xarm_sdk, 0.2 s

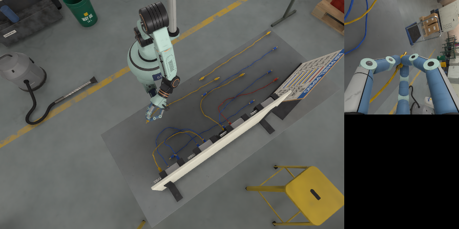R 389 -250 1009, 29 -83 -48, -73 -52 45, 6, tips 0 -10 144, 7 3 144, -9 12 146. Base. Camera 844 -285 2083, -35 13 -93, 54 84 -8
arm.set_servo_cartesian([388.9, -249.8, 1009.1, 137.1, -49.1, -19.5])
arm.set_gripper_position(37)
arm.move_thumb(0.0, -10.4, 144.2)
arm.move_index(7.4, 2.9, 143.5)
arm.move_middle(-8.9, 12.0, 146.1)
base.move(0.0, 0.0, 0.0)

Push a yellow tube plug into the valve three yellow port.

arm.set_servo_cartesian([417.4, -205.8, 1015.2, 136.7, -49.5, -11.2])
arm.set_gripper_position(0)
arm.move_thumb(0.0, -5.1, 141.9)
arm.move_index(6.4, 1.9, 142.5)
arm.move_middle(-4.7, 6.9, 143.9)
